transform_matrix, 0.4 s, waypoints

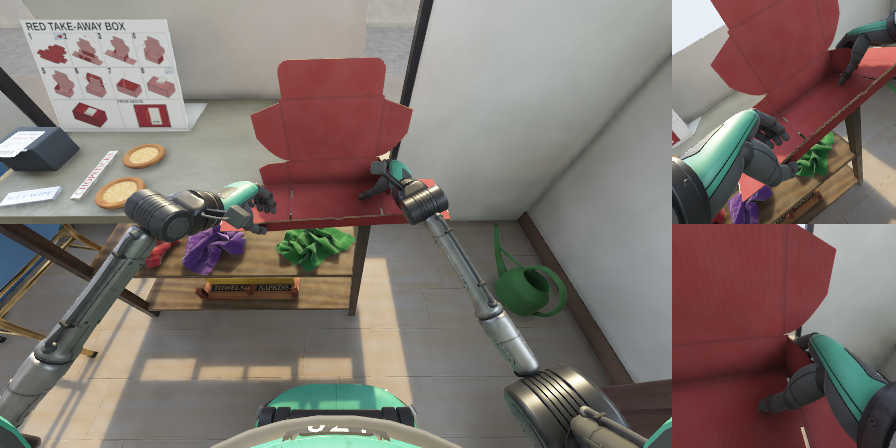R 613 -95 845, 44 48 -76, 87 -41 25, 83, tips 23 -1 126, 21 99 125, 4 96 125, -12 93 122, -27 90 109. L 474 151 869, 15 -26 -95, -96 21 -21, 36, tips 15 -22 124, 21 -72 126, 4 -72 125, -12 -73 122, -27 -75 109. Base. Head 0 45. Camera 132 -1 1287, 62 0 -79, 0 -100 0
right matrix: 0.193 0.875 0.445 0.613 0.772 -0.415 0.481 -0.095 0.605 0.251 -0.756 0.845; gripper: 0.083; thumb: 0.023 -0.001 0.126; index: 0.021 0.099 0.125; middle: 0.004 0.096 0.125; ring: -0.012 0.093 0.122; little: -0.027 0.090 0.109
left matrix: -0.250 -0.956 0.151 0.474 -0.944 0.206 -0.256 0.151 0.214 -0.206 -0.955 0.869; gripper: 0.036; thumb: 0.015 -0.022 0.124; index: 0.021 -0.072 0.126; middle: 0.004 -0.072 0.125; ring: -0.012 -0.073 0.122; little: -0.027 -0.075 0.109
base: 0.000 0.000 0.000
head: 0.001 0.781

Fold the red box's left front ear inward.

right matrix: 0.198 0.874 0.444 0.615 0.784 -0.413 0.463 -0.092 0.588 0.256 -0.767 0.830; gripper: 0.067; thumb: 0.015 0.003 0.126; index: 0.021 0.093 0.126; middle: 0.004 0.095 0.125; little: -0.027 0.094 0.107
left matrix: -0.352 -0.929 0.114 0.532 -0.911 0.312 -0.270 0.143 0.215 -0.198 -0.956 0.876; index: 0.021 -0.072 0.125
